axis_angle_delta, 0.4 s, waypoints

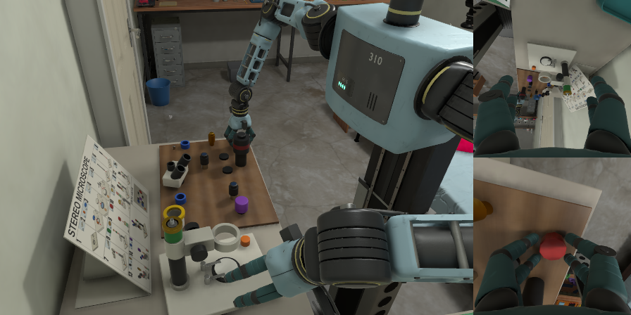R 188 -518 33, 0 0 -100, -100 -5 0, 38, tips 19 -27 131, 19 27 131, -19 27 131, -19 -27 131. L 443 273 347, 6 -54 -84, 99 12 0, 112, tips 19 66 131, 19 -66 131, -19 -66 131, -19 66 131. Base. Camera 623 567 811, -29 -75 -59, -93 36 1

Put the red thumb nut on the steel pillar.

right position: 0.0 0.1 -0.1; gripper: 2.3; thumb: 0.0 0.8 0.0; index: 0.0 -0.8 0.0; middle: 0.0 -0.8 0.0; ring: 0.0 0.8 0.0
base: 0.0 0.0 0.0
